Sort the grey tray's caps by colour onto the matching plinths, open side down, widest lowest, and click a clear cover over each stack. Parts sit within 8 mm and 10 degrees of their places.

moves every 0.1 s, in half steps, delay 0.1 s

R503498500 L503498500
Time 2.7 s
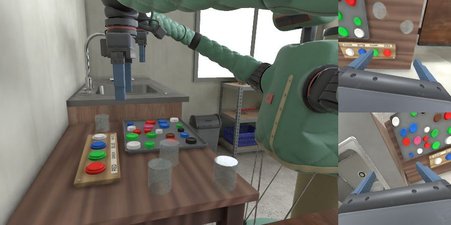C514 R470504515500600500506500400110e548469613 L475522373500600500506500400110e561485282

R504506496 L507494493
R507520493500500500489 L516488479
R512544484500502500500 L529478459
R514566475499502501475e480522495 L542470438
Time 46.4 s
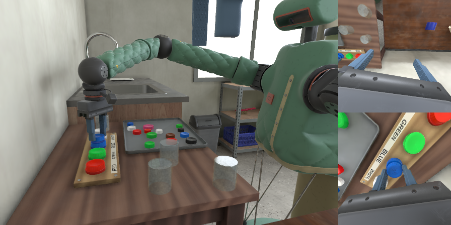C514 R443565418500600500458500409041e495483531 L513496315500600500506500400110e611497261

R503506503
R503506503
R501502501500502500510
hold
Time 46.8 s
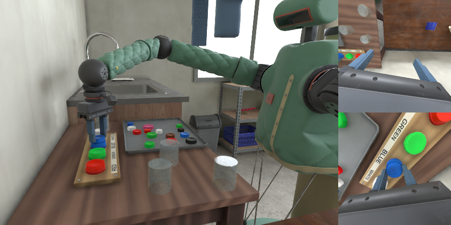C514 R443567418500600500458500409041e494484531 L513496315500600500506500400110e611497261

R501498501500500500500
hold
hold
hold
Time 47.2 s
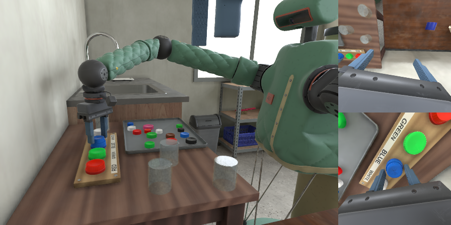C514 R443567418500600500458500409051e494484531 L513496315500600500506500400110e611497261

R503480503
R506464505
R524458519
R546466536
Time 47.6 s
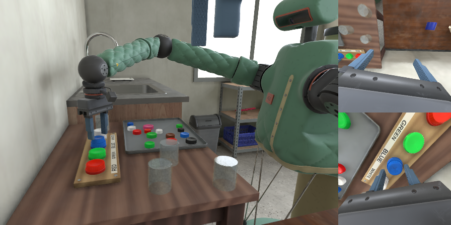C514 R443563418500600500458500409051e495483532 L512496315500600500506500400110e611497261

R565480553500502500500e515482552
R583492564e520482564
R592504572e522488571
R593510570500502500500e522494568
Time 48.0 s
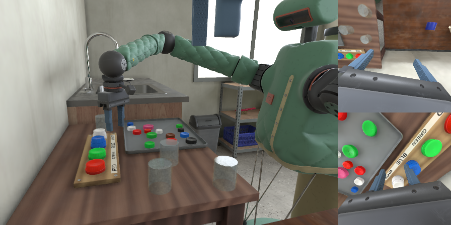C514 R458560429499600500457500410051e499477544 L513496316500600500506500400110e611497261

R591518569e520500567
R587522568501502499500e520504561
R584528565500502497500e520508558
R574530556500502497500
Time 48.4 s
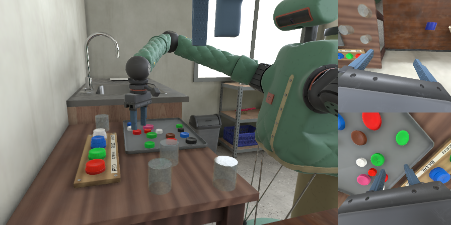C514 R476564443499600500456500410051e505475560 L513496315500600500506500400110e611497260

R549530539
R528526523
R512514508
hold
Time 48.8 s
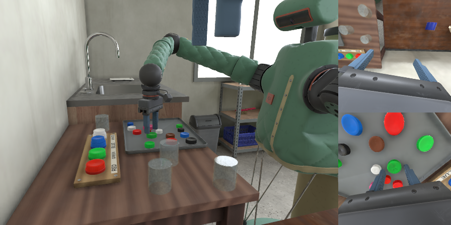C514 R485571450500600500455500411051e508477569 L512496315500600500506500400110e611498261

R501498501
hold
R501500501
R501510501
R501522501
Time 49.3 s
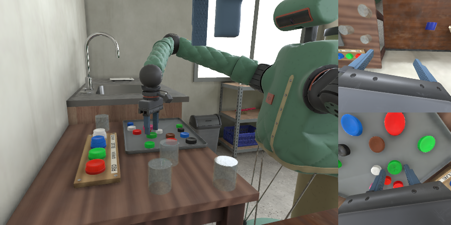C514 R485571450500600500455500411051e508477569 L513496316500600500506500400110e611498261

R501520501
R501510501
hold
hold
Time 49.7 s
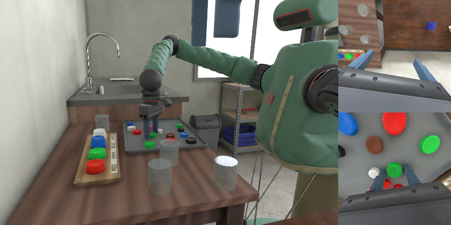C514 R485575450500600500455500411051e507480568 L512496315500600500506500400110e611498261

R503498503499500501485
hold
R500498503
hold
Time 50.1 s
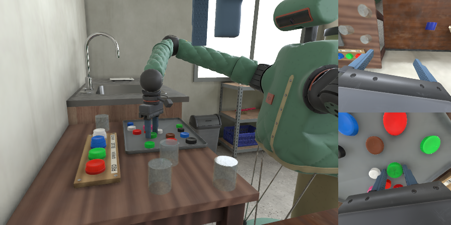C514 R485575450500600500455500411041e507480568 L513496315500600500506500400110e611498261

hold
hold
R501482501
R500466497
R488456481e494482473
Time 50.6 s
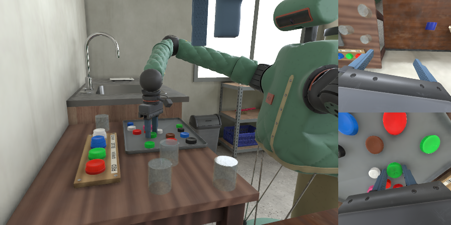C514 R485574450500600500455500411041e507479569 L512496315500600500506500400110e611498261

R474458460
R457466437
R444472422
R438478417e465504404
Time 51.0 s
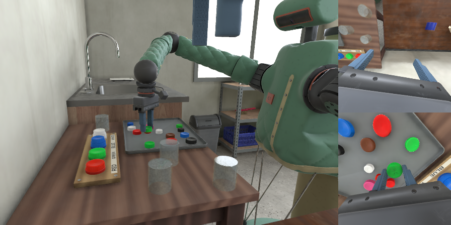C514 R478565440500600500455500411041e503476557 L513496315500600500506500400110e611498260

R439480415
R439484415
R439488413
R437492411
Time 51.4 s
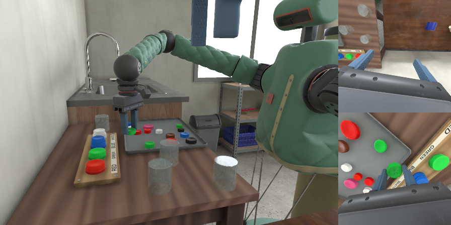C514 R466562424500600500455500411041e499476543 L512496315500600500506500400110e611497261

R437496414e476526389
R441502420e482526395
R448508429
R466514454
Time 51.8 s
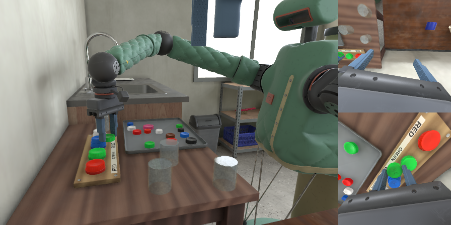C514 R453562405501600500455500411041e495480523 L512496315500600500506500400110e611497261

R483516477
R494510495
hold
hold
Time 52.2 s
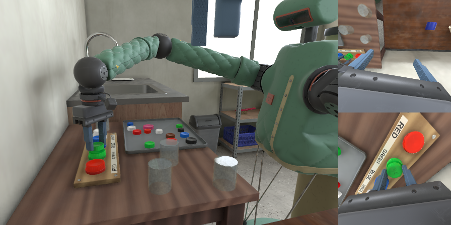C514 R448565398500600500455500411041e493484515 L513496316500600500506500400110e610497261

hold
R501502501
R501506501
R503506503
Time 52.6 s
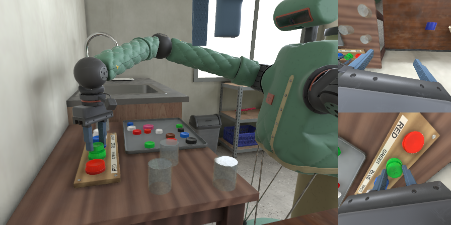C514 R448566398500600500455500411041e493484515 L513496315500600500506500400110e611497261

R503502503500500500510
hold
R501498501
hold
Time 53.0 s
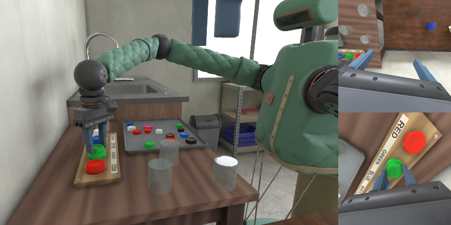C514 R448567398500600500455500411050e493485515 L513496315500600500506500400110e611497261

hold
hold
R503480503
R506462505
R525458517
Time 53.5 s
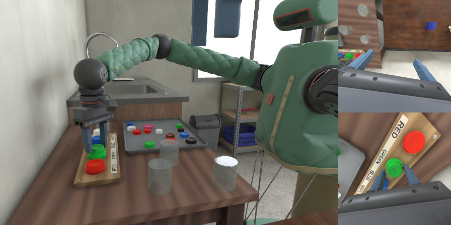C514 R448565398500600500455500411051e493484515 L512496315500600500506500400110e611497261

R550468531
R573480547e509476543
R589488556
R598498561
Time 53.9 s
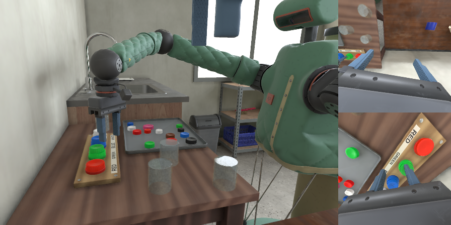C514 R459560405500600500455500411051e496478523 L513496316500600500506500400110e611497261

R601504564
R601510564e513490555
R597514563e514488550
R600516563
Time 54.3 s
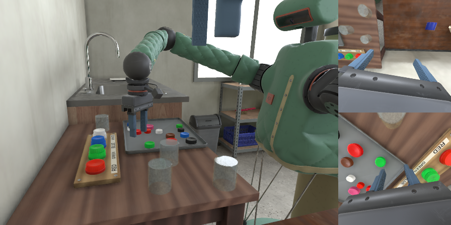C514 R479561418499600499455499411051e499473538 L513496315500600500506500400110e611497261

R600520563
R591524558
R579528550e507504528
R557528535501500499500e502506515
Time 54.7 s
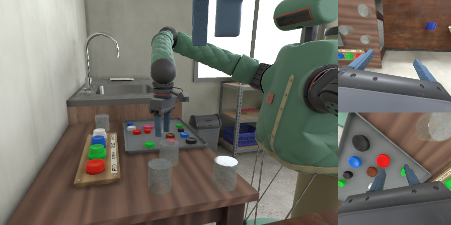C514 R501567431499600499455499411051e504471551 L513496316500600500506500400110e611497261

R532524521
R513514509
hold
hold
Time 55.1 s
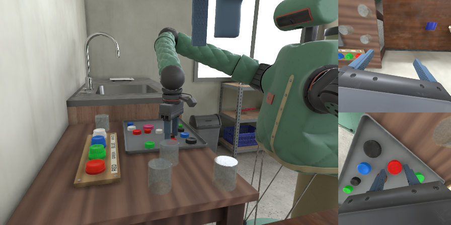C514 R504571434500600500455500411051e504472552 L512496315500600500506500400110e611497261

hold
R503510500
R503522500
R501522501
R500512503
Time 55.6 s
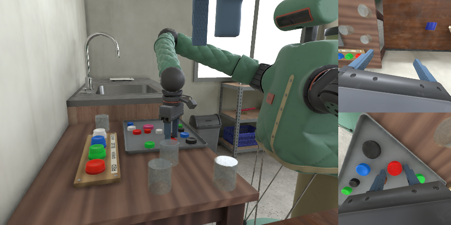C514 R505573434500600500455500411051e503473552 L513496315500600500506500400110e611497261

hold
R503498503
R503496503500500500486
hold
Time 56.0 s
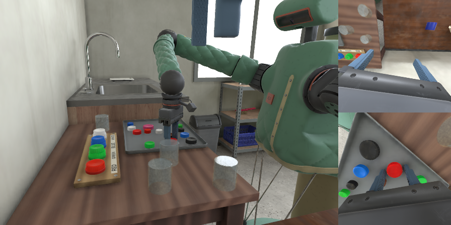C514 R505575434500600500455500411051e502475552 L513496315500600500506500400110e611497261

R501498501
hold
hold
R501498501500500500494
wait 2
R501482501
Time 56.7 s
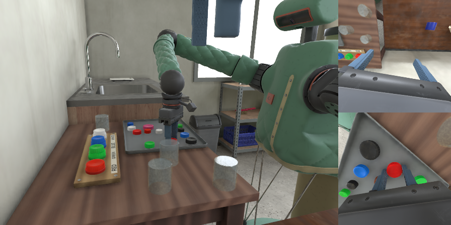C514 R505575434500600500455500411041e502475552 L513496315500600500506500400110e611497261

R499466499
R485458484
R469462466e494490465
R449468446
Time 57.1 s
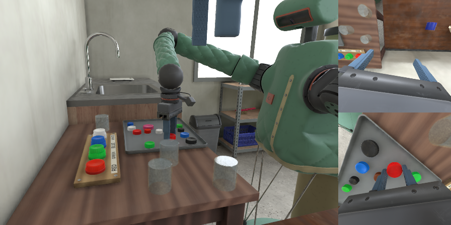C514 R501568430501600500455501411041e503472549 L513496316500600500506500400110e611497261

R436472431499498501500
R428478422
R425480422499498501500e476518416
R427484423e479518413
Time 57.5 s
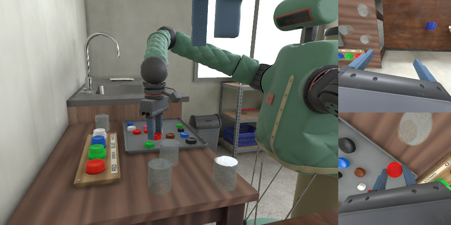C514 R488564416501600500456501410041e500473539 L512496315500600500506500400110e611497261

R428486424499498501500e480522412
R427490423e481528410
R425492422499496501500e482532406
R425496422
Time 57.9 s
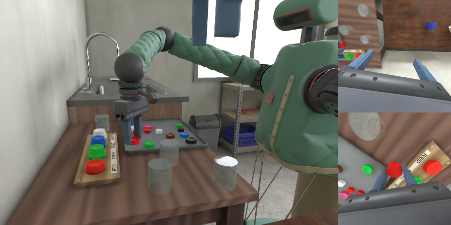C514 R473562400501600500457501410041e497475523 L513496315500600500506500400110e611497261

R425498422
R430504429500498503500
R439508437
R460512458
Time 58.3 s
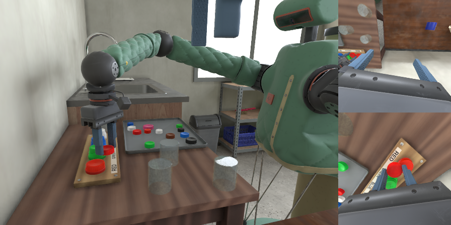C514 R457562384501600501459501409041e494482505 L512496315500600500506500400110e611497261

R479516478
R491510495
hold
hold
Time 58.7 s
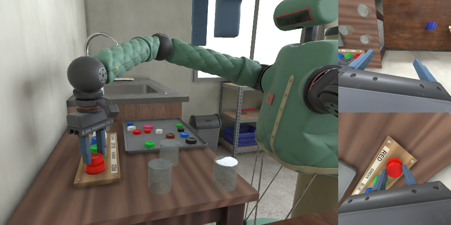C514 R453565379500600500459500409041e494486497 L513496316500600500506500400110e610497261

hold
R501502501
R501506501
R501506501
R503502503500500500510
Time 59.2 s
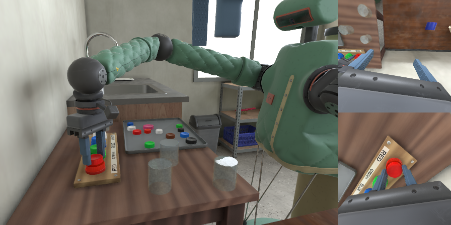C514 R453567379500600500459500409041e494487497 L513496315500600500506500400110e611497261

hold
hold
hold
hold
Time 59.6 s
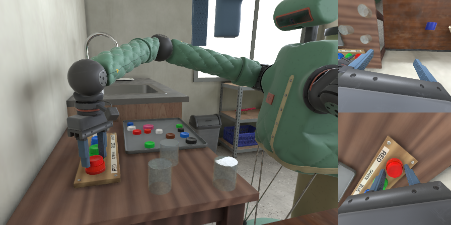C514 R453567379500600501459501409051e494487497 L513496315500600500506500400110e610497261

hold
R501482501
R503468506
R512462519e503486506
R525466536499498501497e503482527
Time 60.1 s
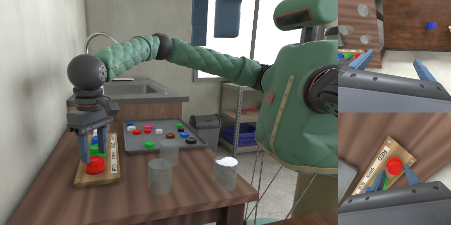C514 R453563380500600501459500409051e494485498 L512496315500600500506500400110e610497261

R541476559e501480552
R553488575e501486568
R557496586500498497500e501488576
R560504586500498497497
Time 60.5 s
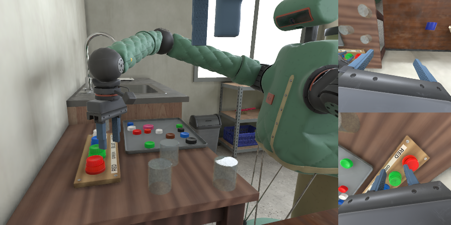C514 R462560392499600500460499408048e495479510 L513496316500600500506500400110e610497261

R561510587501498499500
R563514586
R561516585500498500500
R558520585e511504572
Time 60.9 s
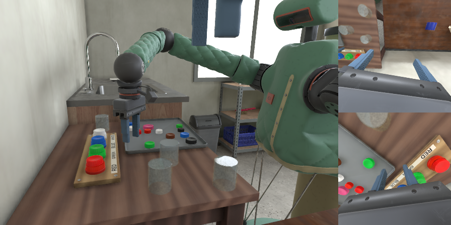C514 R474562409499600500461500408045e497476528 L513496315500600500506500400110e611497261

R552524577501498499500e509506559
R544528564501498499500e505512545
R530526541
R515522522
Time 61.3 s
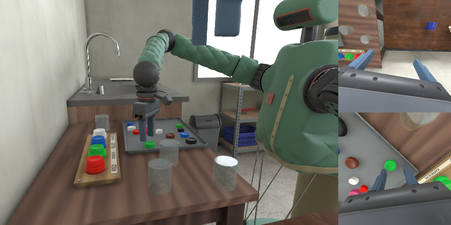C514 R484568424500600500463500407045e500475543 L513496315500600500506500400110e611497261

R506512508
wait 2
R503496503
R503498503
R501510501
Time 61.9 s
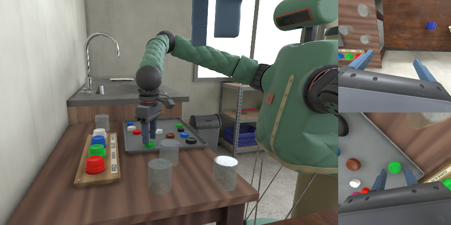C514 R485571426500600500463500407045e500477545 L513496315500600500506500400110e611497261

R501522501
R501520501
R501510501
hold
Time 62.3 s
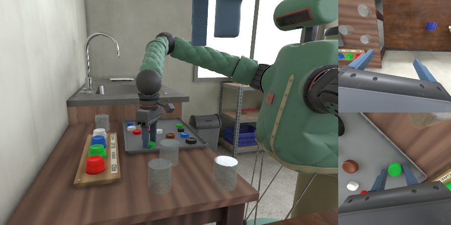C514 R485575425500600500463500407045e499479545 L512496315500600500506500400110e611497261

hold
R501496501500500500485
hold
hold
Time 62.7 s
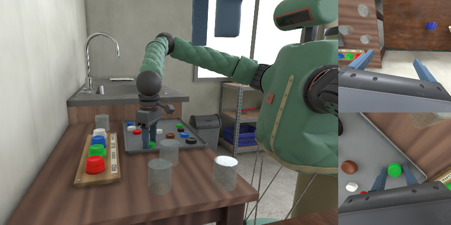C514 R485575425500600500463500407037e499479545 L513496315500600500506500400110e611497261

hold
hold
hold
R501482501
R499468499
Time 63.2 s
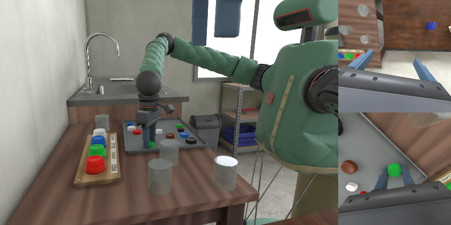C514 R485575425500600500463500407035e499479545 L513496315500600500506500400110e611497261

R484458488e501488484
R465458476e496492469
R446460462e489500452
R431464451e484510443
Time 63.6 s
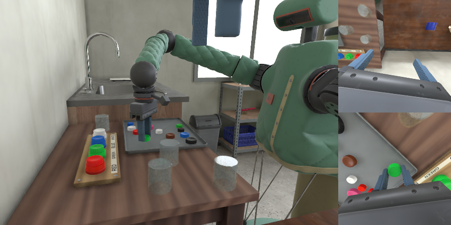C514 R478566420500600500463500407035e499476540 L513496315500600500506500400110e611497261

R423468444e484514434
R423472444e484516429
R423478444e483520426
R422482446e483526423
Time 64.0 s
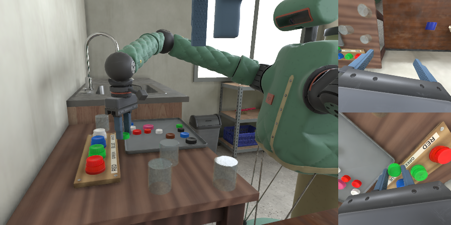C514 R464561410501600501463501407035e497477531 L512496315500600500506500400110e611497261

R428492449e485530421
R440500456e488530430
R459510471
R479512487
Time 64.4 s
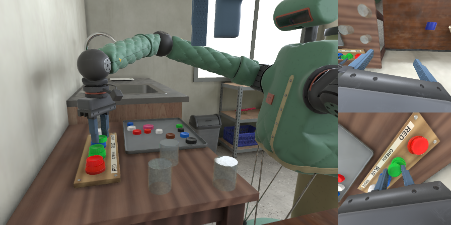C514 R449560399501600500463501407035e494481517 L512496315500600500506500400110e611497261

R496508499
hold
hold
hold
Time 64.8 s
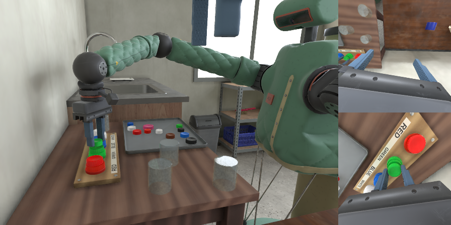C514 R448562399500600500463500407035e494483515 L513496316500600500506500400110e611497261

R501502501
R501506501
R501506501
R501502501499500501510
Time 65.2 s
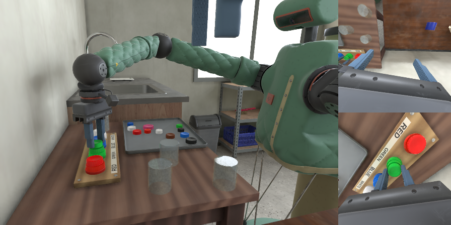C514 R448563398500600500463500407035e494483515 L513496315500600500506500400110e611497261

hold
hold
hold
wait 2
R503480503
